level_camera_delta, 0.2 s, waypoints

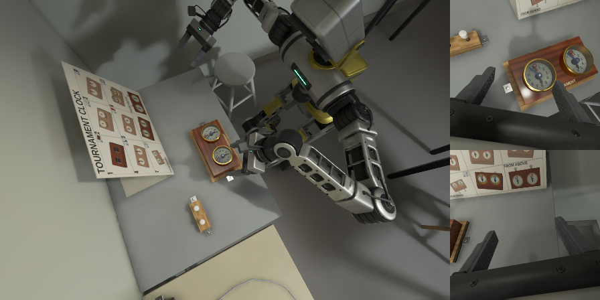R -141 624 617, -66 57 -49, -60 0 80, 87. L 37 630 192, -62 78 4, 12 4 99, 87. Base. Camera 1578, 2 94 34, 100 -2 0

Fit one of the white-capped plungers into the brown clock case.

R500500499500500500500 L530490460500481514500 B500500500
